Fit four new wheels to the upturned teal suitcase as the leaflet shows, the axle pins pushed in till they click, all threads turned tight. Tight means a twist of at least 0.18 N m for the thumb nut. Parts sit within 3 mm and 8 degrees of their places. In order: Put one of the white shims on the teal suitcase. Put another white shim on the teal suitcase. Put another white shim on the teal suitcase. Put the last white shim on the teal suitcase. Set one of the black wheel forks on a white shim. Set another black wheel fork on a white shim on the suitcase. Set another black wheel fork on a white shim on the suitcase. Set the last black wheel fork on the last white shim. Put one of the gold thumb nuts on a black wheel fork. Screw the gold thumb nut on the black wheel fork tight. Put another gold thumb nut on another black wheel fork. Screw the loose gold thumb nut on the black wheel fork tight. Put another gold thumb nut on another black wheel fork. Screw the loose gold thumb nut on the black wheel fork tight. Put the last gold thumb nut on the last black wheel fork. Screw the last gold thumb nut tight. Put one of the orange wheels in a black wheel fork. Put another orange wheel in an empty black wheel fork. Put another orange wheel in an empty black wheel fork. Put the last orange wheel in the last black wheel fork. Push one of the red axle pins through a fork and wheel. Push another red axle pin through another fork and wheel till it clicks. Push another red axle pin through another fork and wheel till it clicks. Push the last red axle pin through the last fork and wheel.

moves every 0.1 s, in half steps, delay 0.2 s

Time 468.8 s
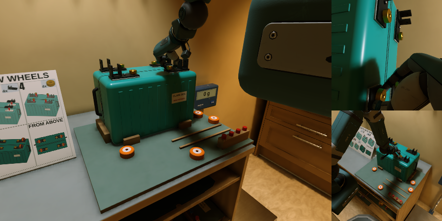C524 R502531426524576560407500537011t515527623i515562625m507544567e533407358

R504496505473524513500m500500497
R504496505475524515500
R504496505477526514500
R504498505481522513500m500501499
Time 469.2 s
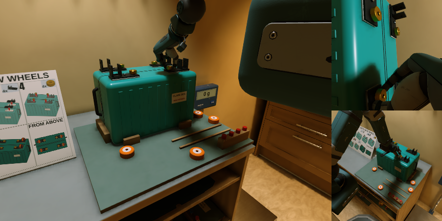C524 R502531427524587543413500549011t515527623i515562625m507544564e535405357

hold
R504500501496504501500
hold
hold
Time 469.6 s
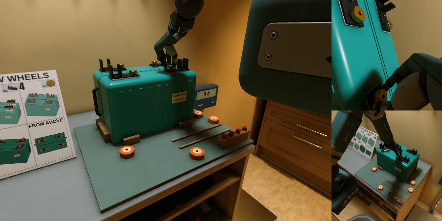C524 R502531427523592532419500559012t515527623i515562625m507545563e535405357

R505498503492512507500
R505498503484524514500
R506498504482530517500
R506498504482530517500
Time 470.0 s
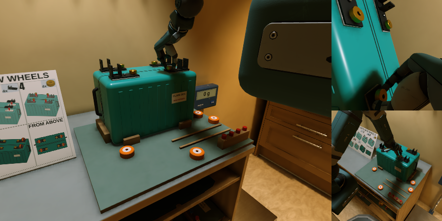C524 R502531427522594526423500563012t515527623i515562625m507545563e536405358

R508498504485530518500
R508498504485532518500
R508498504486532520500
R507500502489530516500
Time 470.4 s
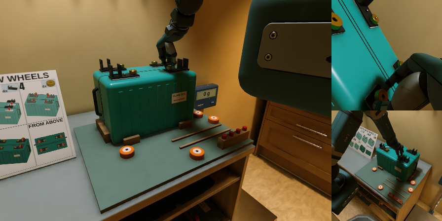C524 R503531427514598511438500578012t515527623i515562625m507545563e537405358

R506500500493520511500
hold
hold
R504500499496512508500t503516495
